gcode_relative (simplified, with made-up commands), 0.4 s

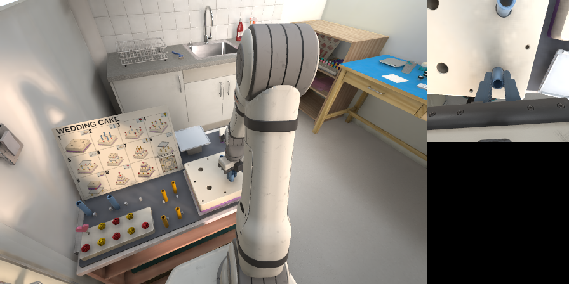R 409 -119 106, 0 0 -100, 20 -98 0, 18. Base. Camera 0 120 744, 68 -26 -69, -36 -93 0

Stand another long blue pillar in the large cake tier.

G91 G1 X0.0 Y0.0 Z1.0 A0.0 B0.0 C0.0 S40.4
